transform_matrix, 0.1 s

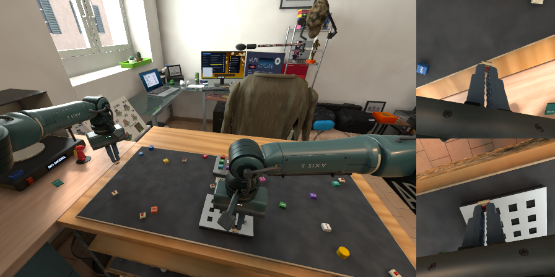R 369 -60 81, 0 -1 -100, 20 98 -1, 5. L 616 376 81, 0 1 -100, -70 72 1, 5. Base. Camera 118 3 491, 85 3 -53, 3 -100 0
right matrix: -0.980 0.200 0.004 0.369 0.200 0.980 -0.006 -0.060 -0.005 -0.006 -1.000 0.081; gripper: 0.005
left matrix: -0.716 -0.698 -0.003 0.616 -0.698 0.716 0.007 0.376 -0.003 0.007 -1.000 0.081; gripper: 0.005
base: 0.000 0.000 0.000

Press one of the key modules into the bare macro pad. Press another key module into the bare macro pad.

right matrix: -0.982 0.191 0.005 0.397 0.191 0.982 -0.005 -0.036 -0.006 -0.004 -1.000 0.084; gripper: 0.000
left matrix: -0.716 -0.698 -0.005 0.616 -0.698 0.716 0.007 0.376 -0.001 0.009 -1.000 0.103; gripper: 0.000
